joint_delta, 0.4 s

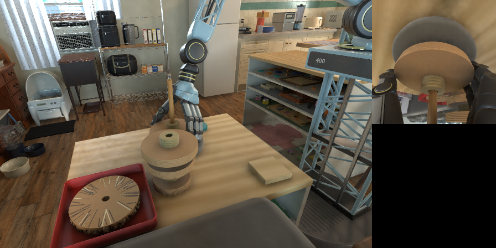R joints 42 51 29 110 -15 7 -129, 747 -144 65, 39 20 -90, -47 88 0, 152, tips 0 -100 172, 30 88 176, 0 95 175, -30 89 177. Torso joints 547. Base. Camera 962 481 431, -34 -82 -46, -91 40 -3

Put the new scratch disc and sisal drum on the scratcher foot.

R504494505501501507501500t500495496i500510497m500509495r500511496 B500500500
